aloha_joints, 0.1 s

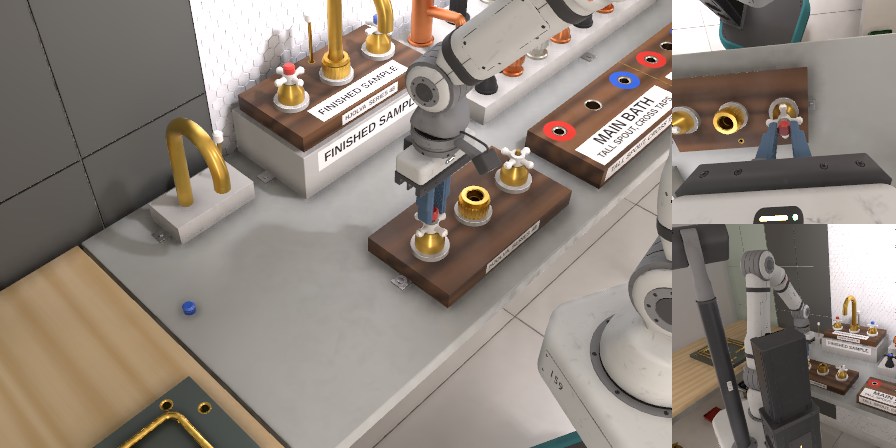R joints 58 7 134 0 40 7, 243 -295 110, 0 1 -100, 91 41 0, 18. Torso joints 433. Base. Camera 620 414 894, -22 -67 -71, -94 34 -3
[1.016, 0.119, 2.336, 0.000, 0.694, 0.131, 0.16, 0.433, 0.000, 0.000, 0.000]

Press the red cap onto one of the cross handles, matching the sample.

[1.017, 0.146, 2.347, 0.001, 0.655, 0.129, 0.00, 0.433, 0.000, 0.000, 0.000]
